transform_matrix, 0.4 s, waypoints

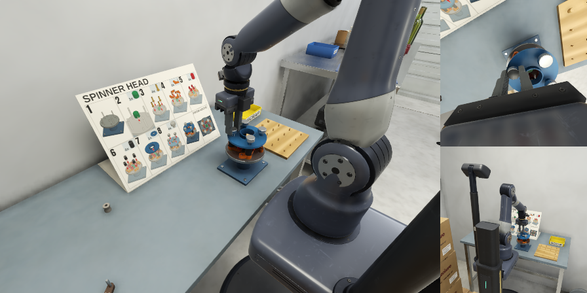R 375 -43 959, 0 0 -100, -12 -99 0, 24. Base. Camera 43 424 1314, 51 -62 -60, -76 -65 3
matrix: 0.993 -0.117 0.000 0.375 -0.117 -0.993 0.002 -0.043 0.000 -0.001 -1.000 0.959; gripper: 0.024
base: 0.000 0.000 0.000

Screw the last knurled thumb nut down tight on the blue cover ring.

matrix: 0.467 -0.884 0.001 0.376 -0.884 -0.467 0.001 -0.043 0.000 -0.001 -1.000 0.959; gripper: 0.000
base: 0.000 -0.001 0.000
